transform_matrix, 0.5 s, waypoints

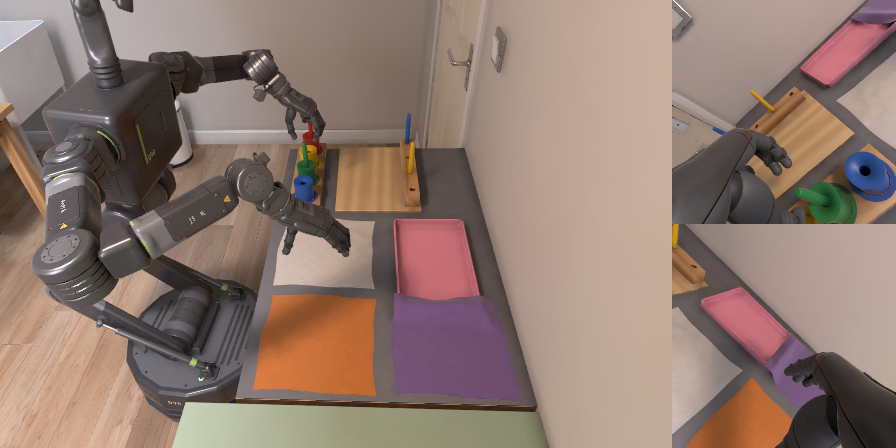R 531 -262 212, 0 0 -100, 97 26 0, 96, tips 15 -12 123, 21 106 124, 4 106 125, -13 107 122, -28 104 102. L 415 210 182, 0 2 -100, -100 0 0, 45, tips 15 -17 125, 24 -77 126, 6 -77 126, -10 -40 66, -22 -39 60. Base. Camera 696 -934 891, -13 73 -67, 99 14 -4
right matrix: -0.258 0.966 -0.001 0.531 0.966 0.258 0.002 -0.262 0.002 0.000 -1.000 0.212; gripper: 0.096; thumb: 0.015 -0.012 0.123; index: 0.021 0.106 0.124; middle: 0.004 0.106 0.125; ring: -0.013 0.107 0.122; little: -0.028 0.104 0.102
left matrix: 0.002 -1.000 -0.004 0.415 -1.000 -0.003 0.023 0.210 -0.023 0.004 -1.000 0.182; gripper: 0.045; thumb: 0.015 -0.017 0.125; index: 0.024 -0.077 0.126; middle: 0.006 -0.077 0.126; ring: -0.010 -0.040 0.066; little: -0.022 -0.039 0.060
base: 0.000 0.000 0.000

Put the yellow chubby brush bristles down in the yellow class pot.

right matrix: -0.258 0.966 -0.001 0.531 0.966 0.258 0.001 -0.262 0.001 0.000 -1.000 0.211
left matrix: 0.000 -1.000 -0.004 0.615 -1.000 0.000 0.009 0.231 -0.009 0.004 -1.000 0.194; little: -0.021 -0.039 0.059
